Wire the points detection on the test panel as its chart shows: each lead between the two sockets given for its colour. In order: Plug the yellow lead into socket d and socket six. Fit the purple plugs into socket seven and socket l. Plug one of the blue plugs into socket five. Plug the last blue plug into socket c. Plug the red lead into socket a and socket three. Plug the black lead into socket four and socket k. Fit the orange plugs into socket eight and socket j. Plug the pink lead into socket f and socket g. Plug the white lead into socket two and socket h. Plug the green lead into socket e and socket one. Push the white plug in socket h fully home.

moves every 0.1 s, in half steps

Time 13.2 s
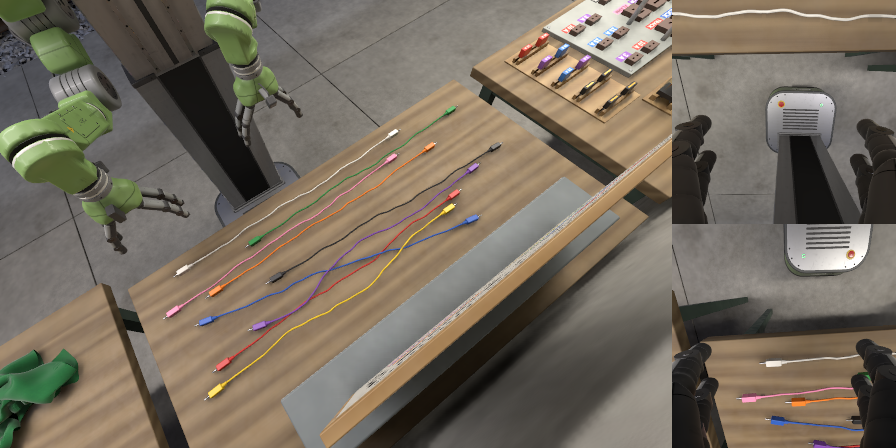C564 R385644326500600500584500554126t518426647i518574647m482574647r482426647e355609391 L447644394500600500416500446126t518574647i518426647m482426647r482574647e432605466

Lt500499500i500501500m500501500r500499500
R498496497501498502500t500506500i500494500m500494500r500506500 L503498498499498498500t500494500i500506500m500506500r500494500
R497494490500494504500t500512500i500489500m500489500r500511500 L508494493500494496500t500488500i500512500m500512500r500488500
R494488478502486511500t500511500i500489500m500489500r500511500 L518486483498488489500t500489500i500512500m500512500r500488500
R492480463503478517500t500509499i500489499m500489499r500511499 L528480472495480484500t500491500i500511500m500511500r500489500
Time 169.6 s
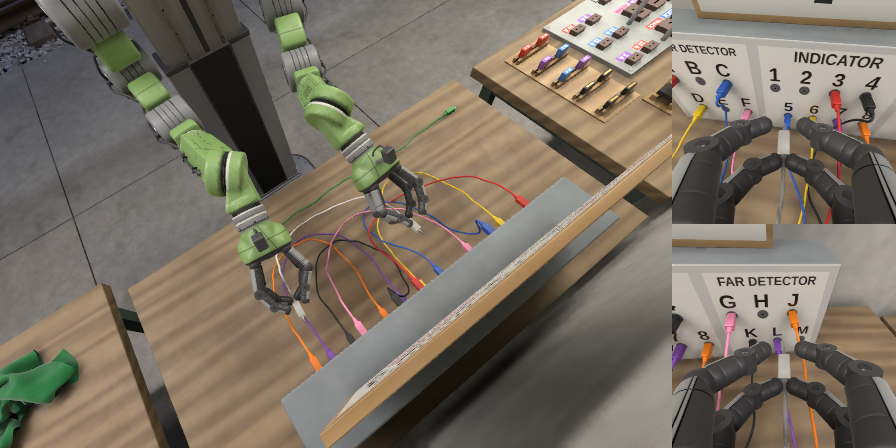C564 R471640281541550424414493449020t518482646i518518646m482509643r482491643e395630386 L525640319555551434423500436021t518518647i518482646m482491644r482509644e467636431

R576512455501478502500 L519512414500524500500
R557516450500488500500 L531518431
R536516458 L529516455
R520508474 L518508475
R507502491 L507502491
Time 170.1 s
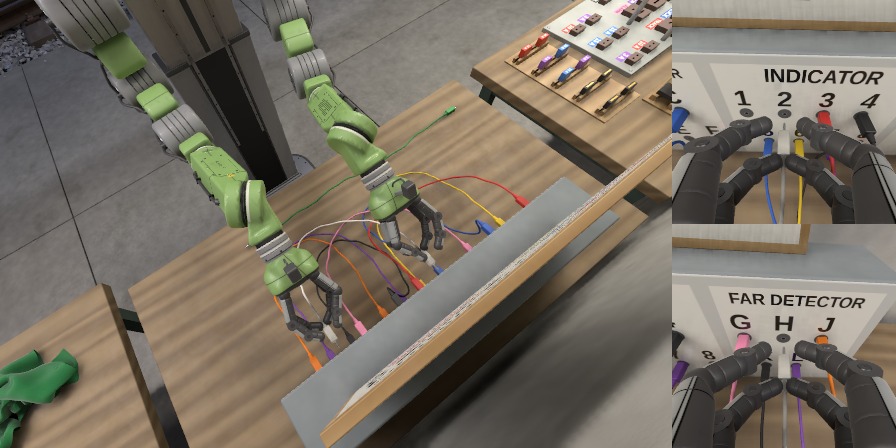C564 R483643271547551428419493442020t518482646i518518646m482509643r482491643e404626375 L530643305550551430419501442021t518518647i518481646m482491644r482509644e473631420

hold
hold
R498500501
L501500502
hold
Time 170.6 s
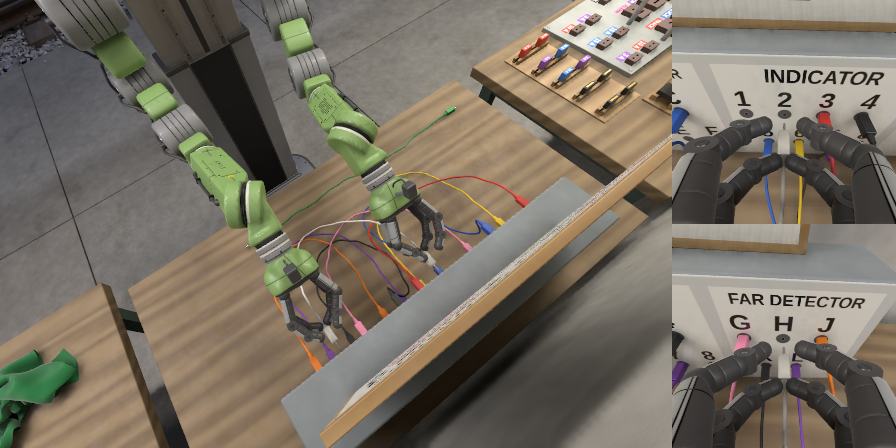C564 R483643271547551428419493442020t518482646i518518646m482509643r482491643e404626375 L530643305550551430419500442021t518518647i518481646m482491644r482509644e473631419

hold
R499500503
hold
hold
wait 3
R502496499 L502498496
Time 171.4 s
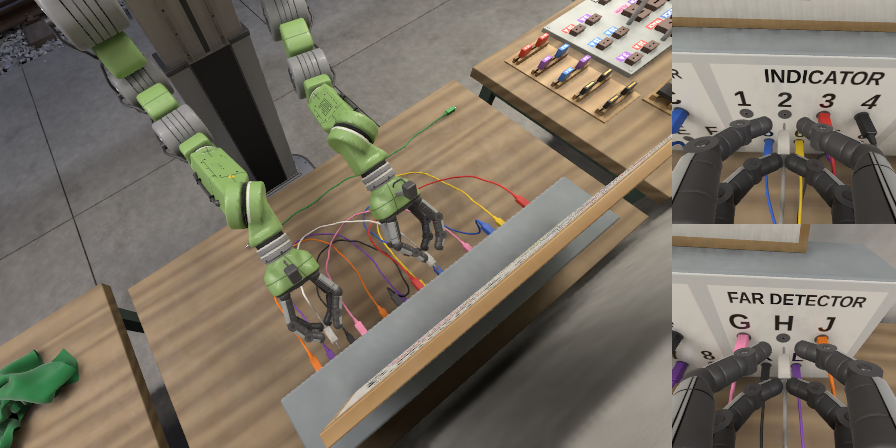C564 R483643271547551428419493442020t518482646i518518646m482509643r482491643e404626374 L530643305550551430419500442021t518518647i518481646m482491644r482509644e473631419

R506494494502500499500 L507498491498500501500
R509494488503500501500 L509498488499500503500
R511496487 L510498485
R511496487 L511496487
R508500490 L508498490
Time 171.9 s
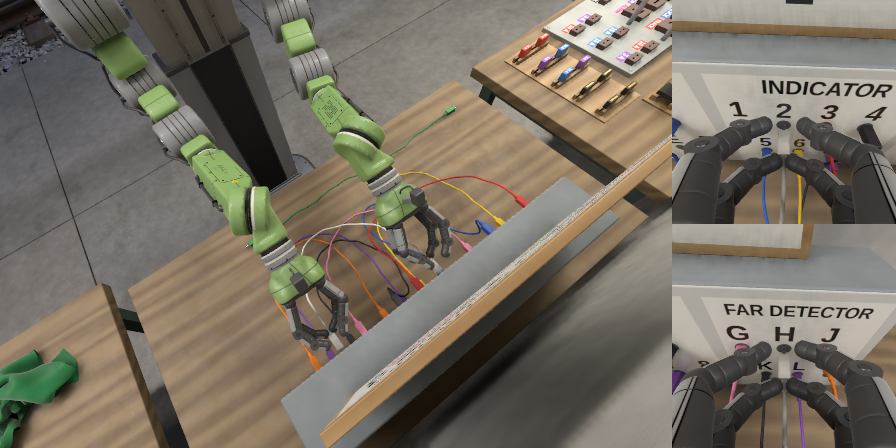C564 R485643268547552429419493442020t518482646i518518646m482509643r482491643e406624371 L533643302550552430419499442021t518518647i518481646m482491644r482509644e475629416

L504498495
R501496497
L503498498
hold
R502500499
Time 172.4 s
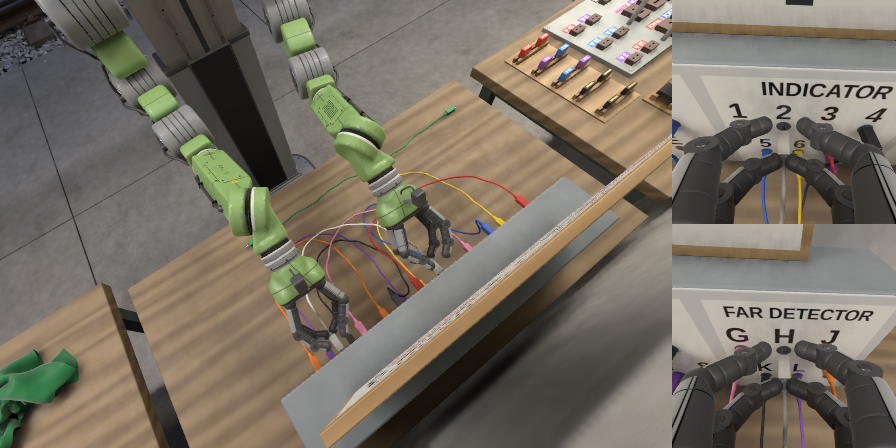C564 R485643268547552429419493442020t518482646i518518646m482509643r482491643e407623370 L533643301550552430419499442021t518518647i518481646m482491644r482509644e475628415

R502500496 L505500497
R507500489 L510500489
R514500480 L516500479
R520500474 L520500474
R521500469 L524500470
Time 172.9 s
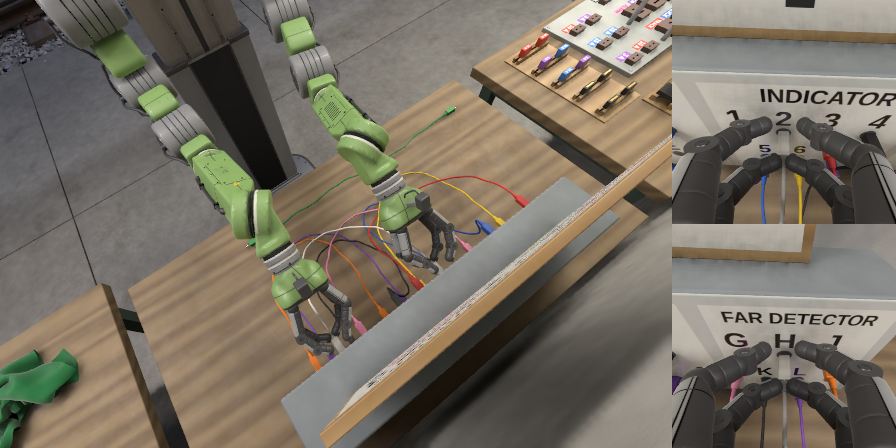C564 R487643266547553429419493442020t518482646i518518646m482509642r482491643e409622368 L534643299549552431419499442021t518518647i518481646m482491643r482509643e477626413

R524502465 L523502468
R524502465 L525502467
R524502465 L525502467
R519502470 L522502471
R509500483 L511500487
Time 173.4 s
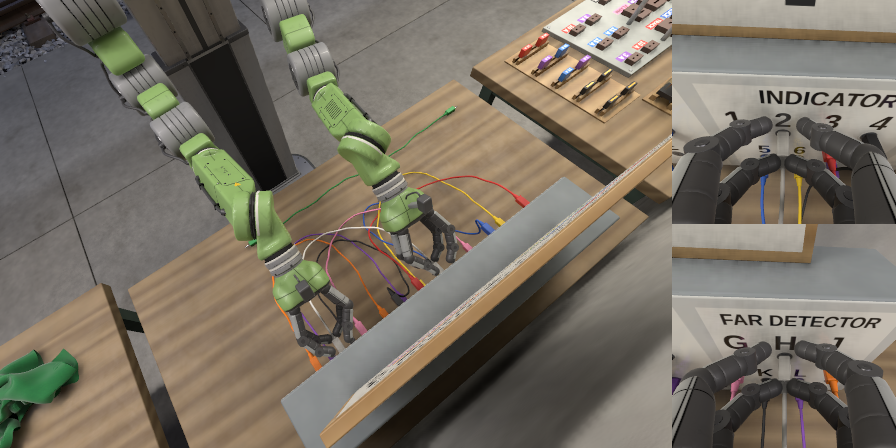C564 R487643266546554429419494442020t518482646i518518646m482509642r482490642e411620366 L535643299549553431419499442021t518518647i518481646m482490642r482509642e478624410

R499500498 L501500502
R497500502 L500500504
hold
hold
L502498499
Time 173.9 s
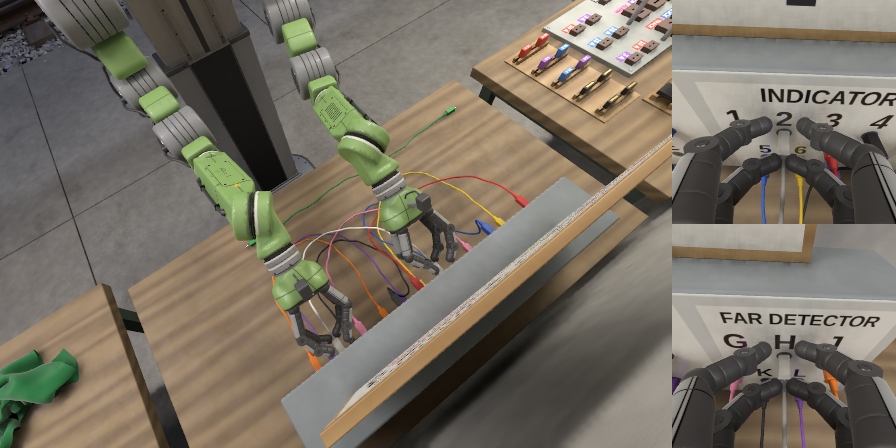C564 R487643266547552429419493442020t518482646i518518646m482509643r482491643e409623368 L535643299550552430419499442021t518518647i518481646m482491643r482509643e476627413

Rt500499500m500508504r500492504 Lm500513494r500487494
Rt500500501m500511504r500490504 Lm500504498r500495498
R500498500m500513505r500488505 L501498502t500501500m500499500r500501500
R493498511m500509503r500491503 L493496511
R480496526500502500500m500502501r500498501 L486494527500498500500i500501500
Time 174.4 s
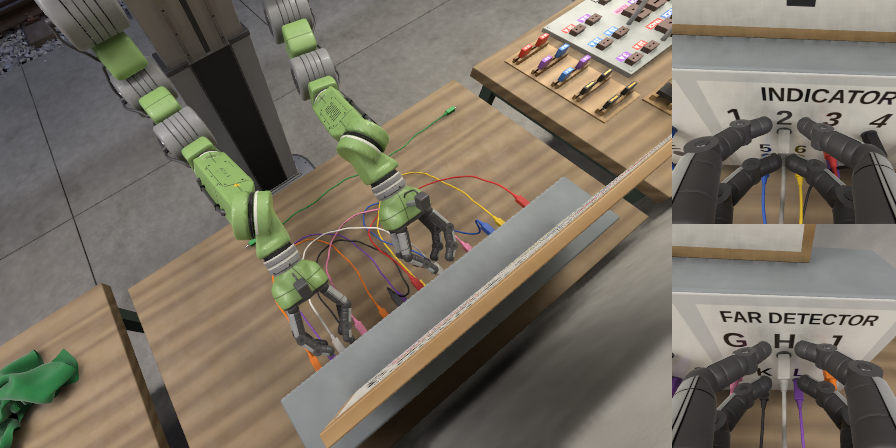C564 R486643267547552429419493442020t518482647i518518646m482521647r482480647e408623369 L534643300550552430419499442022t518519647i518482646m482491643r482510643e476627414

R461492548500506500500m500498499r500502499 L475492556500494500500m500498501r500502501
R446490566499510498500 L473490583499490498500t500499500m500495502r500505502
R438492571499514498500 L479492603499484498500m500494502r500506502
R437494567500520500500m500499500e458514559 L494496608500478500500m500494502r500506502e484522540
R440500556500526500500e466508553 L512500607500474500500
